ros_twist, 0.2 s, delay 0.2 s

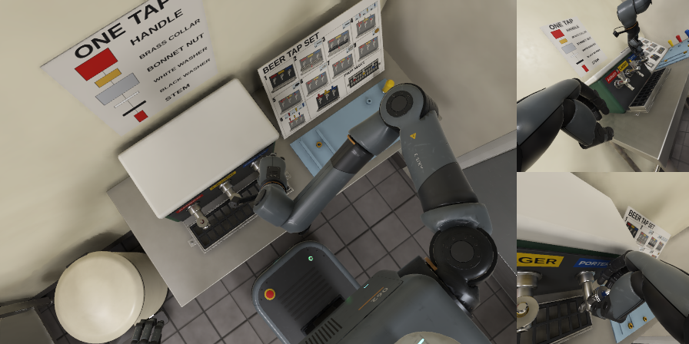R 461 -112 984, 0 -1 -100, 70 -71 1, 33, tips 17 22 124, 26 71 125, 6 71 125, -13 41 61. L 330 372 976, 37 -39 -84, -61 59 -54, 22, tips 17 -27 123, 25 -66 124, 6 -66 125, -14 -66 121. Base. Camera 316 44 2107, 15 -12 -98, -64 -76 0

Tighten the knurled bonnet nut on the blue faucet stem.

right_twist: {linear: {x: 0.002, y: 0.004, z: -0.002}, angular: {x: -0.03, y: 0.00, z: 2.10}}
right_gripper: {position: 0.032}
right_thumb: {thumb_x: 0.000, thumb_y: 0.000, thumb_z: 0.000}
right_index: {index_x: 0.000, index_y: 0.000, index_z: 0.000}
right_middle: {middle_x: 0.000, middle_y: 0.000, middle_z: 0.000}
right_ring: {ring_x: 0.000, ring_y: 0.000, ring_z: 0.000}
left_twist: {linear: {x: 0.000, y: 0.000, z: 0.000}, angular: {x: 0.00, y: 0.00, z: 0.00}}
left_gripper: {position: 0.022}
left_thumb: {thumb_x: 0.000, thumb_y: 0.000, thumb_z: 0.000}
left_index: {index_x: 0.000, index_y: 0.000, index_z: 0.000}
left_middle: {middle_x: 0.000, middle_y: 0.000, middle_z: 0.000}
left_ring: {ring_x: 0.000, ring_y: 0.000, ring_z: 0.000}
cmd_vel: {linear: {x: 0.000, y: 0.000}, angular: {z: 0.00}}
